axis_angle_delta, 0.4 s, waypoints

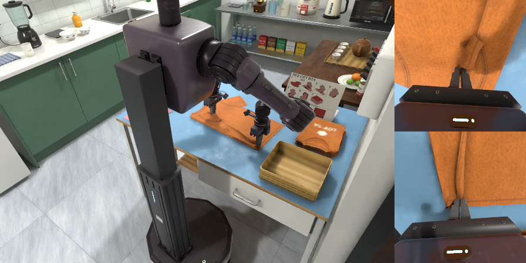R 381 -195 824, 0 0 -100, 100 0 0, 3. L 445 156 822, 0 0 -100, -100 0 0, 4. Base. Camera -542 -674 1739, 55 54 -63, 67 -74 -6

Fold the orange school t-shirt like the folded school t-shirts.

right position: -0.1 0.1 -0.1; gripper: 0.5
left position: 0.1 0.0 0.0; rotation: -0.26 -0.83 0.49 0.1; gripper: 0.6
base: 0.0 0.0 0.0
